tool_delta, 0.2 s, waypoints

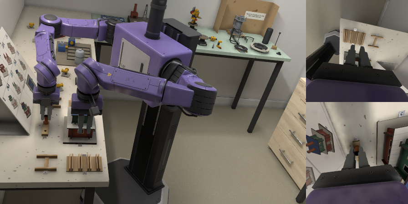R -277 810 1066, 0 100 0, 98 0 19, 14. L -98 680 860, 0 100 0, -98 0 -20, 15. Base. Camera 863, 10 53 84, 98 -19 0

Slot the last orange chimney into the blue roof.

R501502473500500500486 L500500500 B500500500
